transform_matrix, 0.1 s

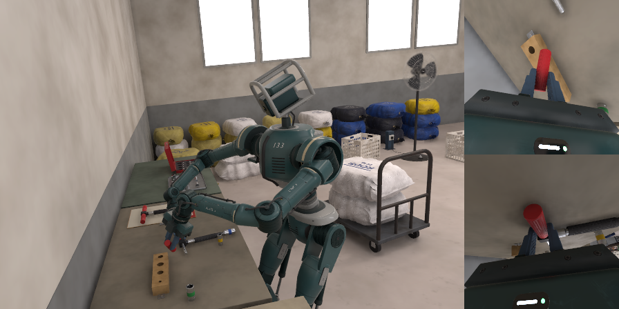R 467 -242 18, 14 60 -79, -98 21 -1, 23. L 577 -47 114, 32 -33 -89, -33 84 -43, 23. Base. Camera 920 1096 747, -48 -84 -25, -86 51 -9
right matrix: -0.165 -0.977 0.135 0.467 -0.774 0.214 0.596 -0.242 -0.611 -0.006 -0.792 0.018; gripper: 0.023
left matrix: -0.890 -0.329 0.315 0.577 -0.429 0.839 -0.334 -0.047 -0.154 -0.433 -0.888 0.114; gripper: 0.023
base: 0.000 0.000 0.000

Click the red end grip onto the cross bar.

right matrix: -0.168 -0.977 0.133 0.467 -0.779 0.214 0.590 -0.242 -0.604 -0.005 -0.797 0.014; gripper: 0.000
left matrix: -0.755 -0.638 0.149 0.555 -0.631 0.646 -0.431 -0.037 0.179 -0.419 -0.890 0.096; gripper: 0.000
